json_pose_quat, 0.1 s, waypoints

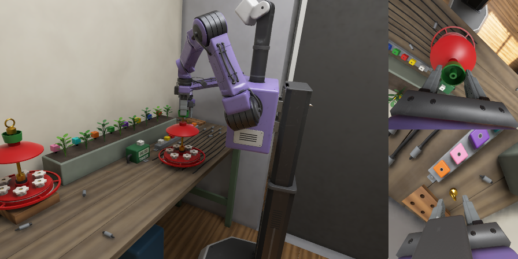R 519 -541 876, 0 0 -100, 63 78 0, 43. L 364 -9 1066, 0 0 -100, -28 96 0, 52. Base. Camera -5 1071 1381, 26 -91 -33, -95 -30 5
{"right": {"position": [0.519, -0.541, 0.876], "rotation": [0.000, -0.333, -0.943, -0.001], "gripper": 0.043}, "left": {"position": [0.364, -0.009, 1.066], "rotation": [0.001, -0.140, 0.990, 0.000], "gripper": 0.052}, "base": [0.000, 0.000, 0.000]}

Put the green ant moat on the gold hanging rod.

{"right": {"rotation": [0.000, -0.338, -0.941, -0.001]}, "left": {"position": [0.365, -0.011, 1.064], "rotation": [-0.001, -0.140, 0.990, 0.024], "gripper": 0.050}}
